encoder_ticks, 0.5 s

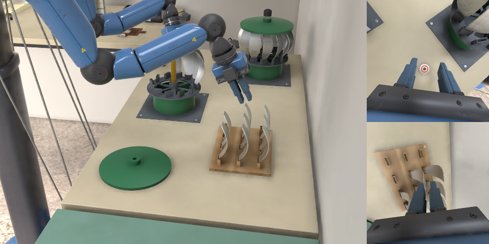R joints -11 19 92 -10 -87 111, 628 -149 164, 43 -9 -90, 88 -18 44, 13. L joints 32 5 98 31 -103 95, 461 325 102, 25 -44 -86, -87 -50 1, 46. Torso joints 803. Base. Camera 424 -1307 750, 2 87 -50, 100 -3 -1
1924,2260,3100,1935,1061,3314,13,2417,2105,3166,2401,875,3125,46,803,0,0,2048

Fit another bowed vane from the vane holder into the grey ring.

1923,2256,3088,1932,1074,3322,13,2417,2105,3166,2401,876,3125,46,803,0,0,2048
